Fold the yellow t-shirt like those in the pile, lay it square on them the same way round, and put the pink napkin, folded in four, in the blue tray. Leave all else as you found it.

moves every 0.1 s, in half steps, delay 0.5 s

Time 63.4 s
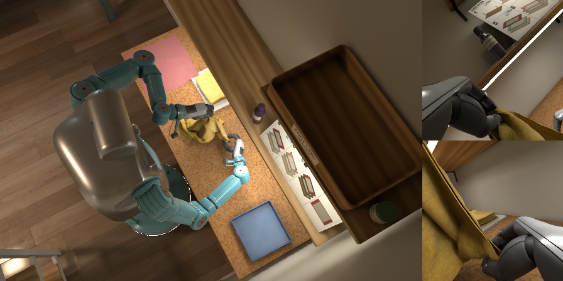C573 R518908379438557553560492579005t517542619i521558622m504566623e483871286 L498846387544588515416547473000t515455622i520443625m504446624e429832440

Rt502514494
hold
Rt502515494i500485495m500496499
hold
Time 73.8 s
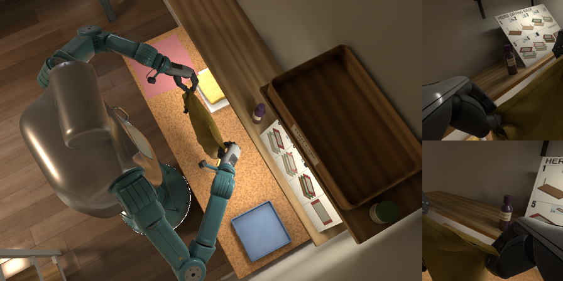C573 R510814342464579550577494564000t513546621i517556625m504557625e483799237 L480813400522590462404514478000t516455622i520443625m504446624e385797447

hold
L500502500
L502512498498502500500
L505524495494502501500
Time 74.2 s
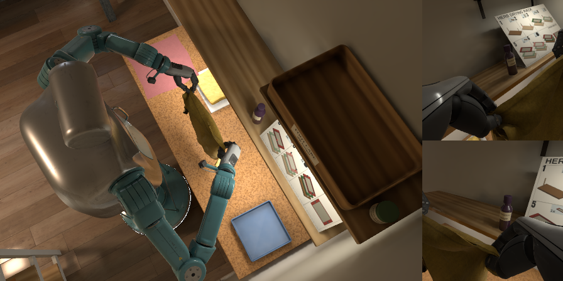C573 R510814342464579550577494564000t513546621i517556625m504557625e483799237 L480813400522590462404514478000t516455622i520443625m504446624e385797447

L508536492490502500500
L508548490490500500500
L509556488488500499500
L511560486486502497500
L513564487484502497500
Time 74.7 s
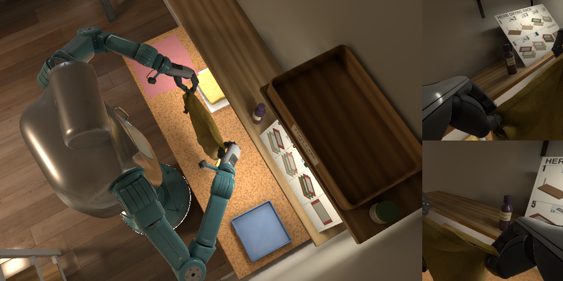C573 R510814342464579550577494564000t513546621i517556625m504557625e483799237 L480815400522589461403514478000t516455622i520443625m504446624e385798447

L513568487484502498500
L514568485484502498500
L514566483484502498500
L514562483484502498500
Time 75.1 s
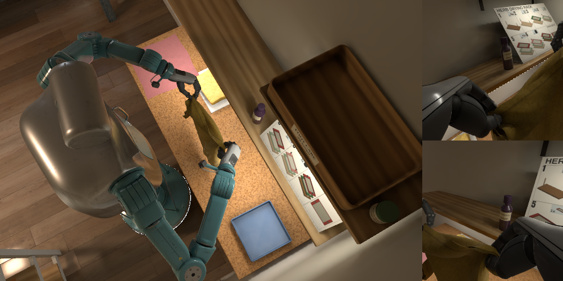C573 R510814342464579550577494564000t513546621i517556625m504557625e483799237 L482825397521586453403512478000t516455622i520443625m504446624e383802444

L516558481486500497500
L517552477488500497500
L518546473488502497500
L521544468488502499500
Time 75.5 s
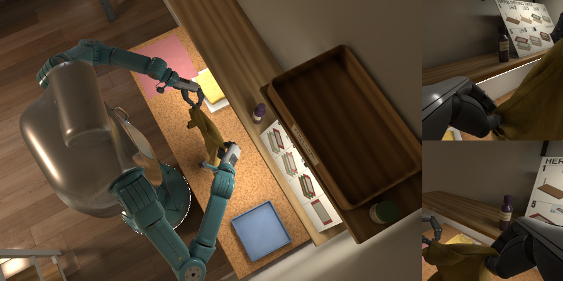C573 R510814342464579550577494564000t513546621i517556625m504557625e483799237 L485839394522579443403511478000t516455622i520443625m504446624e382807440

L524544466488500499500
L527544463488500497500
L527544461488500497500
L527542461488500497500
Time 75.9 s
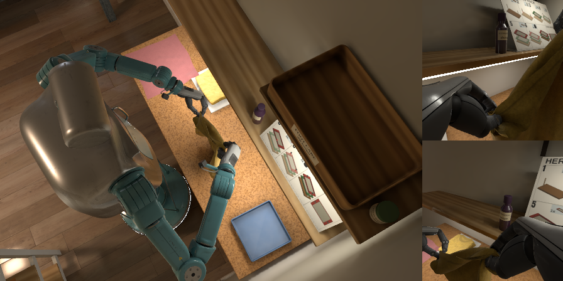C573 R510814342464579550577494564000t513546621i517556625m504557625e483799237 L489851389522573435403510478000t516455622i520443625m504446624e384811435

L525538462488502497500
L522534466490502498500
L519532469492500500500
L516528475494500501500
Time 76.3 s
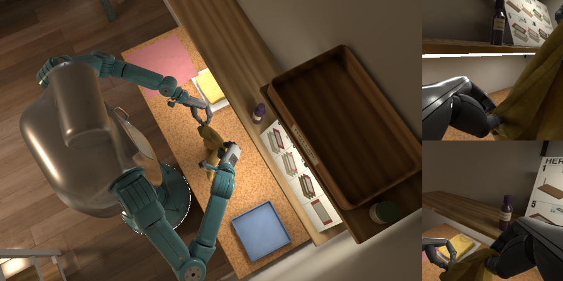C573 R510814342464579550577494564000t513546621i517556625m504557625e483799237 L494860381523566428403510478000t516455622i520443625m504446624e391814430

L513520480496500499500
Ri503481492 L507512489t502487494i501514495m500505498
Lt501500500i501505498m500499500
L500500502500500500500t499512502i501496500m500493501
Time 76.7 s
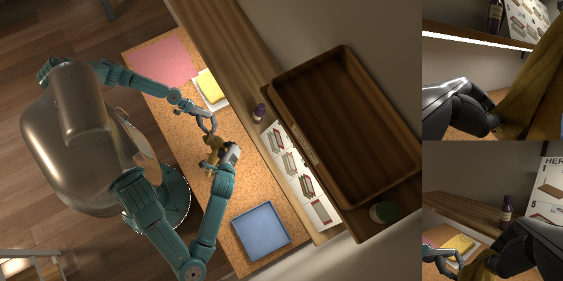C573 R510814342464579550577494564000t513546621i517556625m504557625e483799237 L499867373523560423403509478000t516455622i520443625m504446624e398817422

Lt499514503i500495500m500492501
Lt499515503i500494501m500492501
Lt500507501i500497500m500497500
Rt503520490 Lt500501500
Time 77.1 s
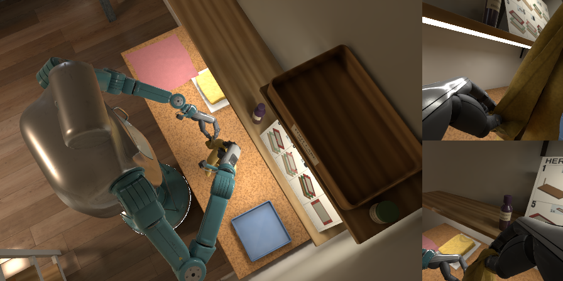C573 R510814342464579550577494564000t515545621i521556625m504556625e483799237 L501871370523558422403509478000t516455622i521443625m504445624e401820414

Lt500500499i500499500m500499500
Lt500502500i500497500m500497500
Lt500503500
hold
